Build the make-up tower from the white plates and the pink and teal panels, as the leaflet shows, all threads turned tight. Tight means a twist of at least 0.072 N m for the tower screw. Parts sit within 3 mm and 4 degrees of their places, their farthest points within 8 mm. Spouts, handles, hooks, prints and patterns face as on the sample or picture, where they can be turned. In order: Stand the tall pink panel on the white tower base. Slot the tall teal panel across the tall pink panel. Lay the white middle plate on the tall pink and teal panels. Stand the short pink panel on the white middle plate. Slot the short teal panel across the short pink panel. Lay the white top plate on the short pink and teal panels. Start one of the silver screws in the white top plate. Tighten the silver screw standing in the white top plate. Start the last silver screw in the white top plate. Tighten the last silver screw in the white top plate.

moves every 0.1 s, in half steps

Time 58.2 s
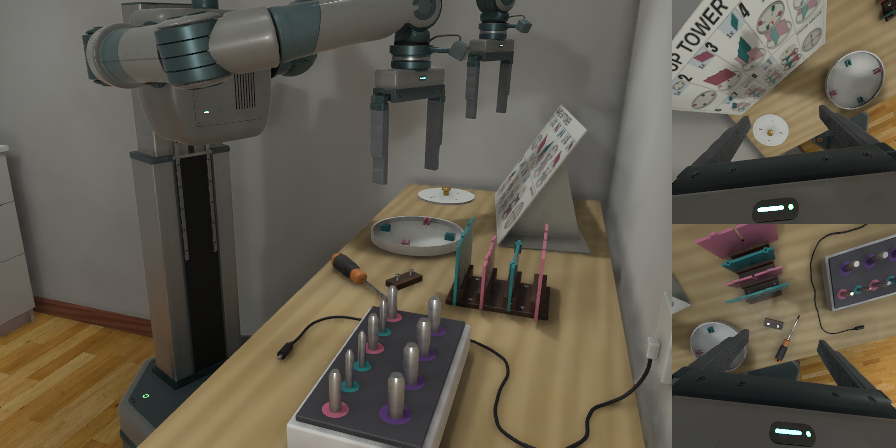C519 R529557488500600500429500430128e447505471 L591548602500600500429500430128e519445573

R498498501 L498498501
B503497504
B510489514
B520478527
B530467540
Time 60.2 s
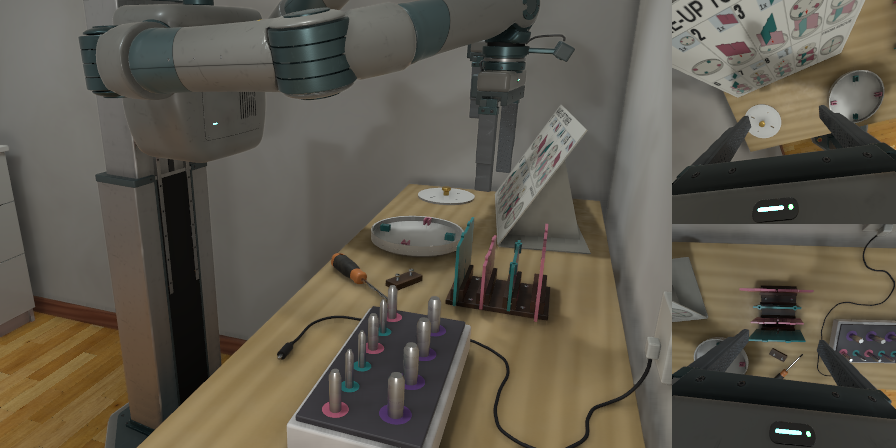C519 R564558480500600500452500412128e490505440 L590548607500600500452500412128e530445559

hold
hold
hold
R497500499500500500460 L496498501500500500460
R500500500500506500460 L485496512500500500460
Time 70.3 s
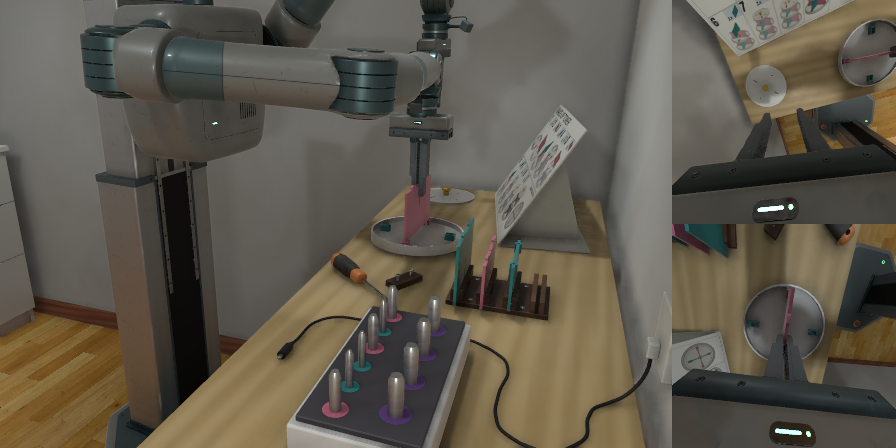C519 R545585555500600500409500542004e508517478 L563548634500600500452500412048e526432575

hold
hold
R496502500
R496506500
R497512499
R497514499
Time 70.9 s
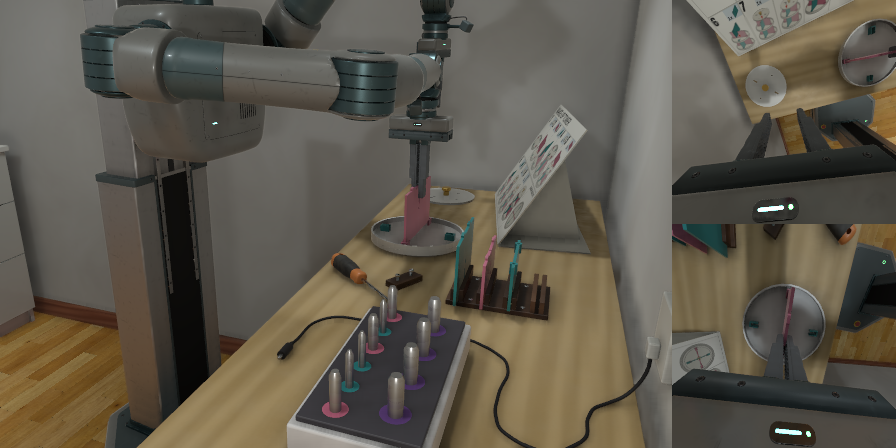C519 R545586555501600500409501542004e508518478 L563548634500600500452500412048e526432575

R497516499
R496514501
R496510500
hold
R497510499
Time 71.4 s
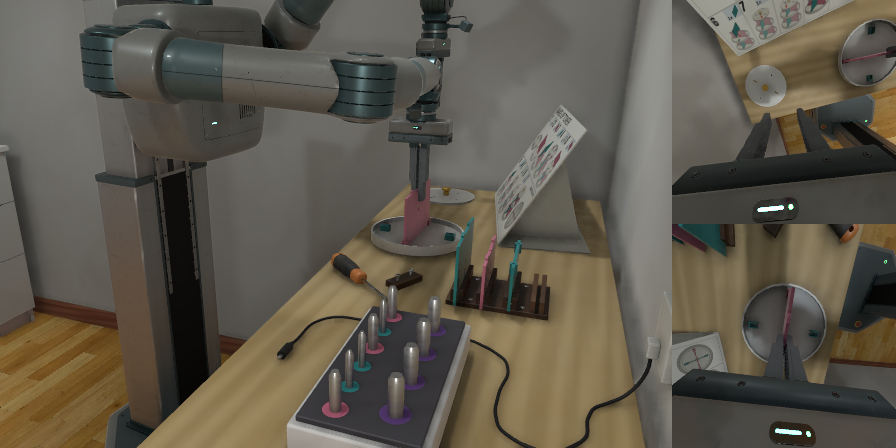C519 R545588555501600500409501542004e508519478 L563548634500600500452500412048e526432575

hold
hold
R496504500
R496498500500500500518
R496496500
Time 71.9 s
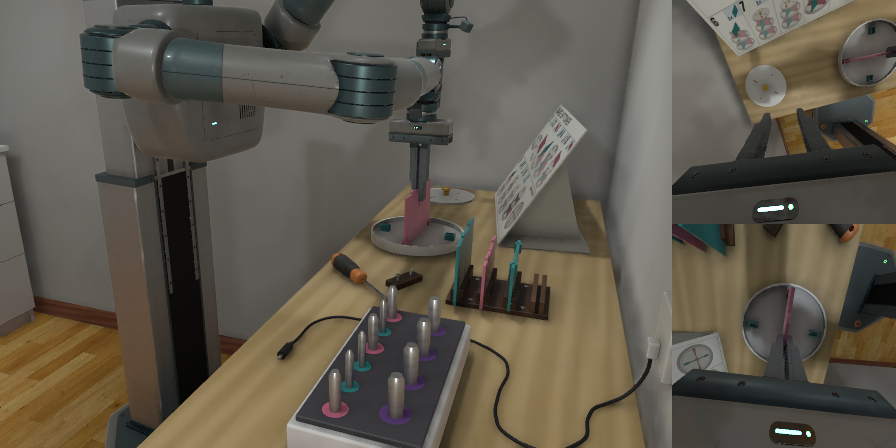C519 R545588555501600500409501542010e508519478 L563548634500600500452500412048e526432575

hold
hold
hold
hold
hold
hold
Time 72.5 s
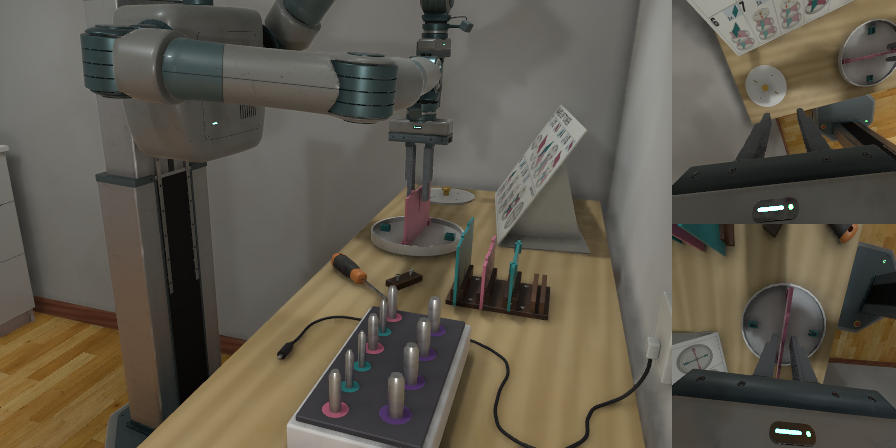C519 R544587555500600500409500542022e508519478 L563548634500600500452500412048e526432575

hold
R497480499
R497458499
R498426494
R499408485500500500506
R503410456
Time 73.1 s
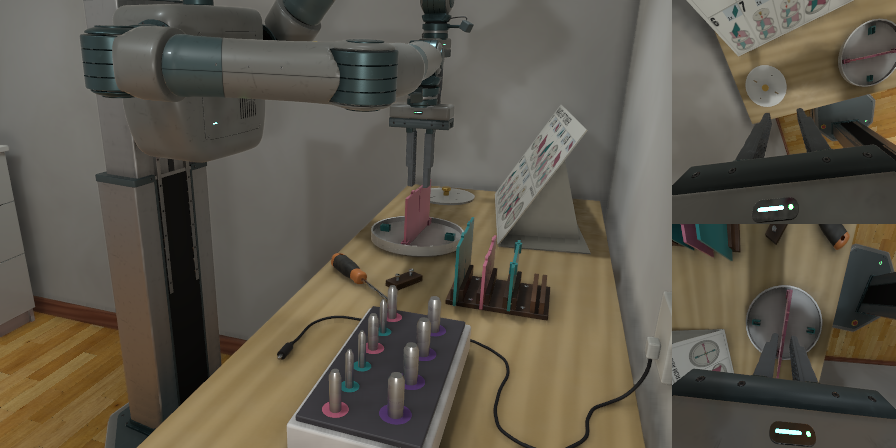C519 R545580554500600500409500542022e508513477 L563548634500600500452500412048e526432575

R508430424500498500500
R512462391
R514488373501496502500
R515504364
R517508363500496500500
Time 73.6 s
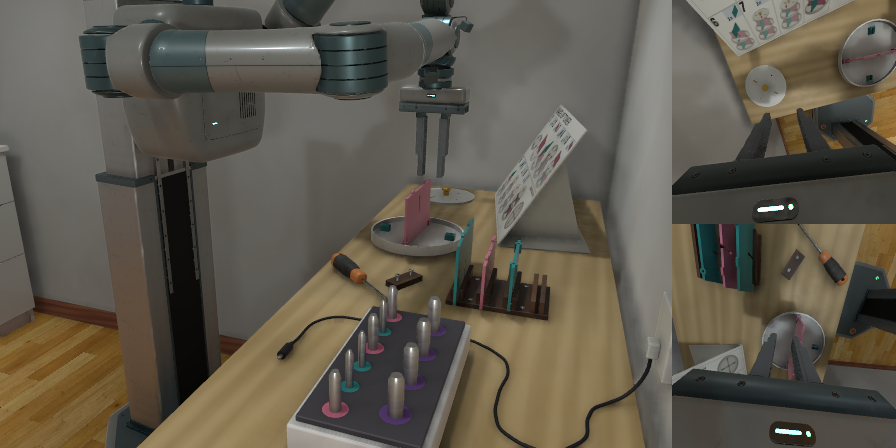C519 R548569532500600501408500540028e503508460 L563548634500600500452500412048e526432575

R515510364
R515510364500496500500
R515510364
R517510363498496501500
R516514366
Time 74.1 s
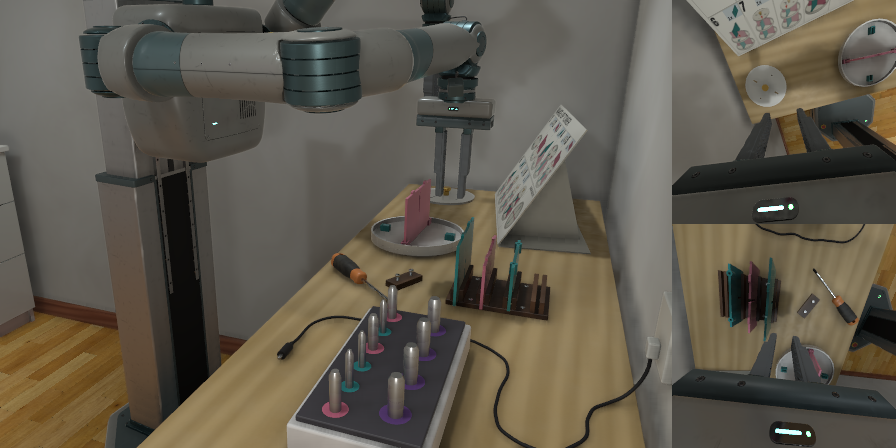C519 R552572503500600501407499538028e492510442 L563548634500600500452500412048e526432575

R513520375
R508530409499498498500
R506536447
R500530478
hold
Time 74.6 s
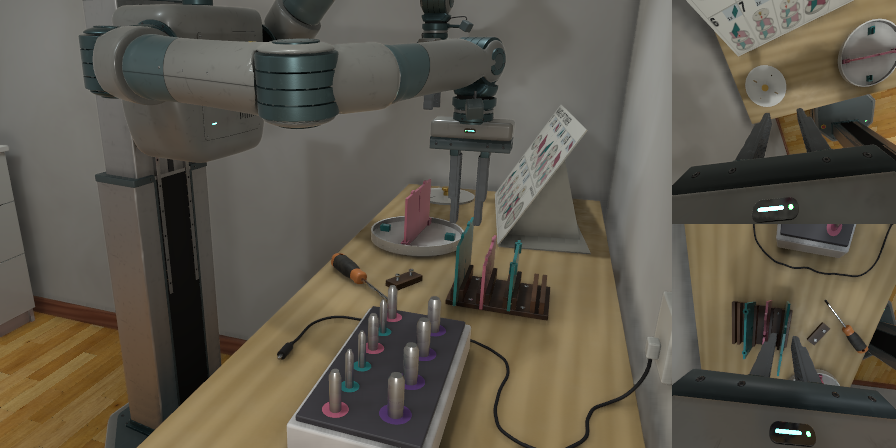C519 R555577485500600501407500536028e486514434 L563548634500600500452500412048e526432575

hold
R498498501
hold
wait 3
R500498500
hold
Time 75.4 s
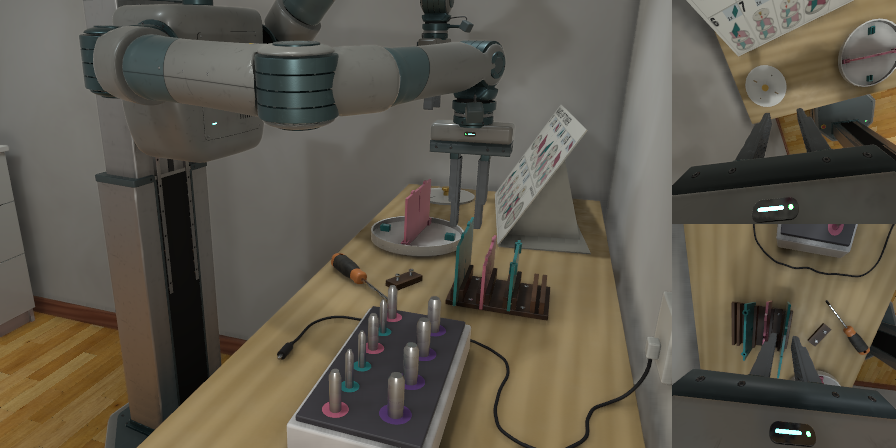C519 R555579485500600500407500536028e486514434 L563548634500600500452500412048e526432575

hold
hold
R496506501
R496516500
R496530500
R496536500
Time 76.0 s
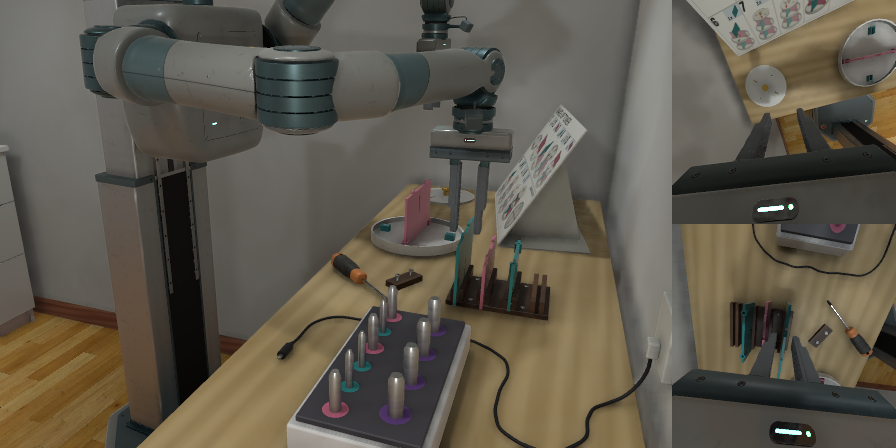C519 R555582485500600500407500536028e486515434 L563548634500600500452500412048e526432575

R496538500
R496534500
R497526499
R498518501
R498510501
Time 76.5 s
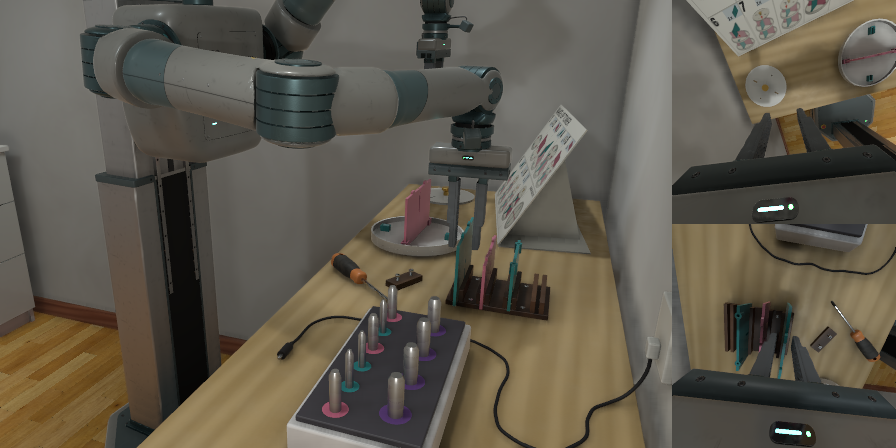C519 R555588485500600500407500536028e486519434 L563548634500600500452500412048e526432575

R498506501
hold
hold
R498498501500500500472
hold
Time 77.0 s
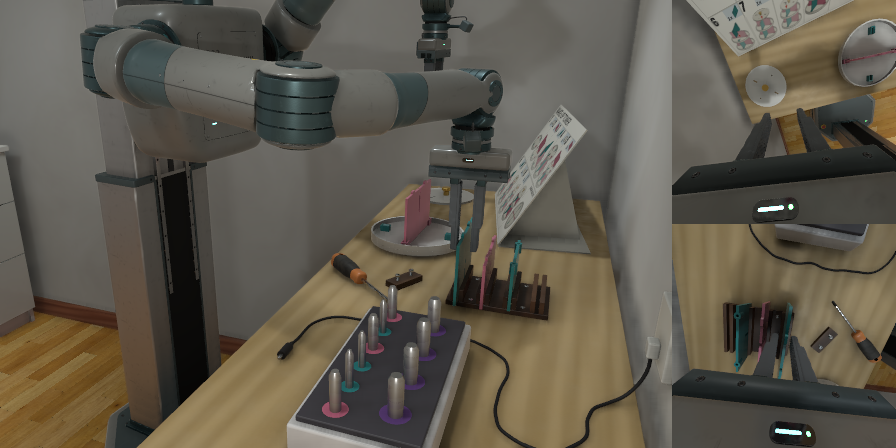C519 R555589485500600500407500536007e486520435 L563548634500600500452500412048e526432575

hold
hold
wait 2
R497480499
R497460499
R496430501
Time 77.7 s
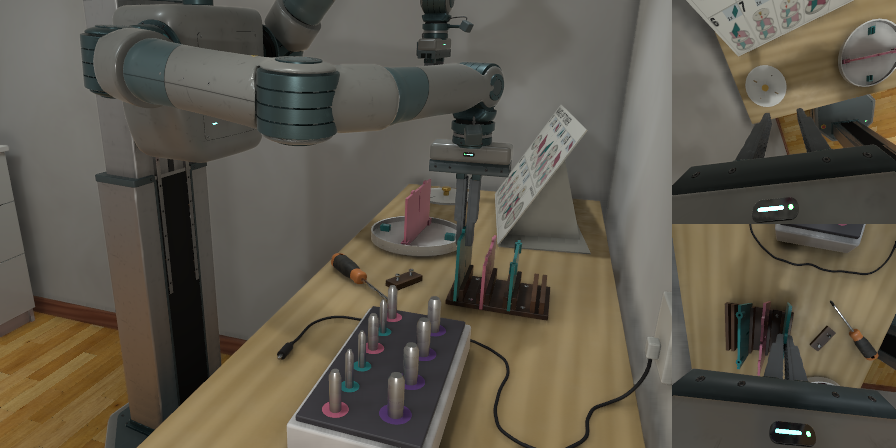C519 R555586485500600500407500536004e486519434 L563548634500600500452500412048e526432575

R497408503500498500500
R497392510500494500500
R496390517500488500500
R495394532500480500500
R494402547500470500500
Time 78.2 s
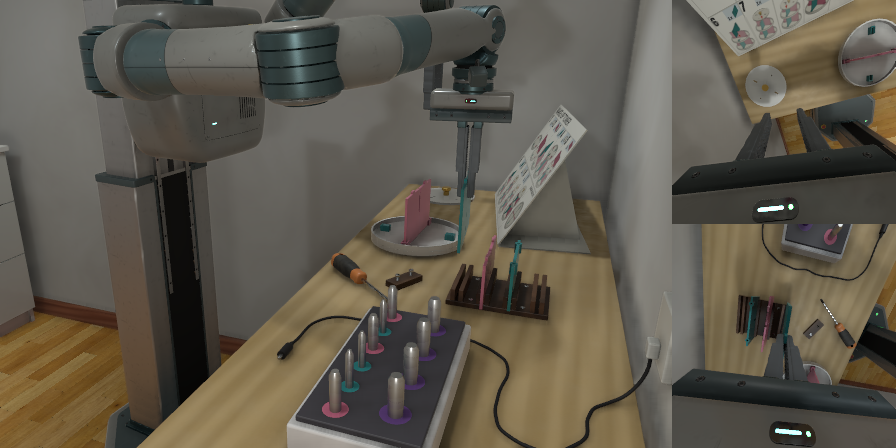C519 R554564488500600500404500529004e487507436 L563548634500600500452500412048e526432575

R493424560500462500500
R491448567500458500500
R493470571500456500500
R493480571500454500500
R493484571500454500500
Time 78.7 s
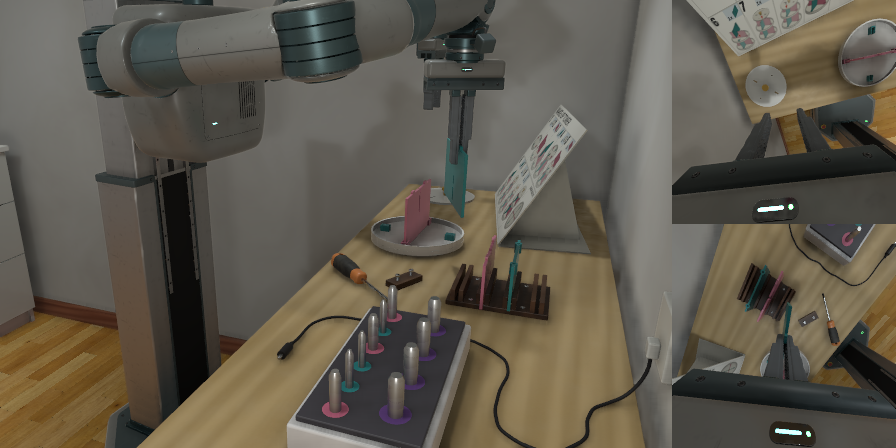C519 R553555503500600500400500497004e492500443 L563548634500600500452500412048e526432575

R491486572500454500500
R491486572500456500500
R491486572500456500500
R493486571502456499500
R492488569502454499500
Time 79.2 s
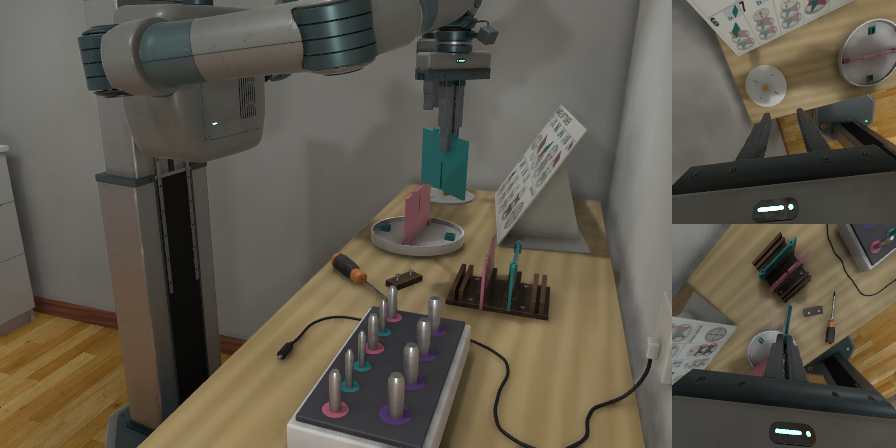C519 R552552517500600500406500467004e498499453 L563548634500600500452500412048e526432575

R490488570502454499500
R490488570500454500500
R491486572500454500500
R491486572500454500500e523484555
R491486572500456500500e519468555
